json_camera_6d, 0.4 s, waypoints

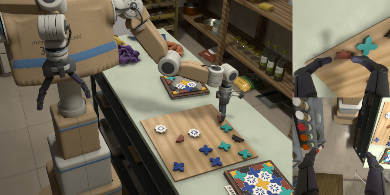R -247 7 1037, 0 82 58, 91 -24 34, 126, tips 0 -74 146, 0 74 147. L 354 85 1625, 0 81 58, -10 58 -81, 45, tips 0 31 130, 0 -30 131. Base. Camera 1843, 0 -82 -58
{"right": {"position": [-0.247, 0.007, 1.037], "rotation": [-0.414, -0.526, 0.743, 0.910, -0.237, 0.339], "gripper": 0.126, "thumb": [0.000, -0.074, 0.146], "index": [0.000, 0.074, 0.147]}, "left": {"position": [0.354, 0.085, 1.625], "rotation": [0.995, 0.063, -0.080, -0.102, 0.576, -0.811], "gripper": 0.045, "thumb": [0.000, 0.031, 0.130], "index": [0.000, -0.030, 0.131]}, "base": [0.000, 0.000, 0.000]}

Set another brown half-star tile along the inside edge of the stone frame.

{"right": {"position": [-0.247, 0.007, 1.037], "rotation": [-0.414, -0.527, 0.742, 0.910, -0.237, 0.340], "gripper": 0.126, "thumb": [0.000, -0.074, 0.146], "index": [0.000, 0.074, 0.147]}, "left": {"position": [0.356, 0.098, 1.627], "rotation": [0.995, 0.055, -0.079, -0.096, 0.576, -0.812], "gripper": 0.045, "thumb": [0.000, 0.031, 0.130], "index": [0.000, -0.031, 0.130]}, "base": [0.000, 0.000, 0.000]}
